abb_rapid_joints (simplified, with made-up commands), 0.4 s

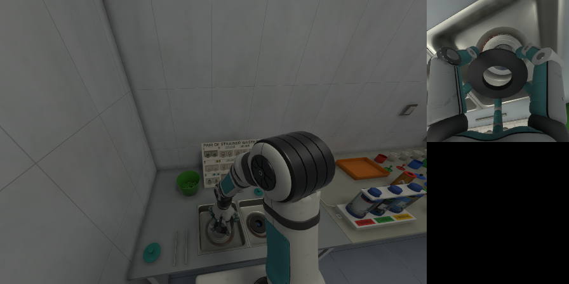R joints -14 15 138 -1 27 1, 396 80 886, 0 -1 -100, 97 24 0, 110, tips 0 -64 147, 59 -20 147, 37 50 146, -37 51 147, -60 -20 147. Torso joints 684. Base. Camera 29 176 1648, 82 -10 -57, -13 -99 0
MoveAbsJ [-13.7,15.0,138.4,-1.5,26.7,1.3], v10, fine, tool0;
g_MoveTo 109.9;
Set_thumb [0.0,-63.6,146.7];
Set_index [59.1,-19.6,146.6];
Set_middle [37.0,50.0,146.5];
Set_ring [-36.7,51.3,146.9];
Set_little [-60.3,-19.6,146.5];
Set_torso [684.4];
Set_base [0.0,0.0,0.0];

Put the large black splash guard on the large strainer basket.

MoveAbsJ [-15.8,27.3,135.6,-0.5,17.1,0.3], v200, fine, tool0;
g_MoveTo 95.2;
Set_thumb [0.0,-56.1,146.4];
Set_index [46.0,-14.9,145.6];
Set_middle [28.7,39.1,145.5];
Set_ring [-28.1,41.9,146.6];
Set_little [-47.2,-15.2,145.6];
Set_base [0.0,0.1,0.0];
